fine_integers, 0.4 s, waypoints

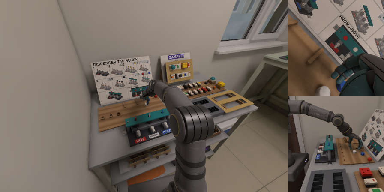R 582 16 43, 0 0 -100, 99 15 0, 39, tips 13 14 104, 18 65 105, 3 65 105. Camera 25 142 537, 77 -15 -62, -20 -98 0
58204,1586,4326,20487,23784,-46,3893,1278,1373,10428,1798,6511,10517,345,6541,10527

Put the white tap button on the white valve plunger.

58158,1619,4180,20478,23757,-8,3831,1274,1346,10364,1794,6574,10540,342,6560,10579
